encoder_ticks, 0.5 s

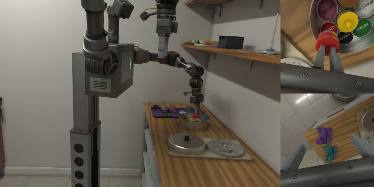R joints -5 146 26 108 -80 57 130, 377 -399 567, 0 0 -100, 0 100 0, 110. L joints 87 45 -104 90 -64 -4 101, 572 339 126, 14 -10 -99, 55 84 0, 13. Torso joints 849. Base. Camera 468 -1245 624, -19 95 -24, 98 21 5
1989,3715,2348,3273,1141,2699,3530,110,3042,2563,862,3075,1318,2005,3198,13,849,0,0,2048

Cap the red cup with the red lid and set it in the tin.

1990,3712,2349,3277,1142,2697,3534,110,2968,2535,830,3006,1407,1985,3155,0,850,0,0,2048
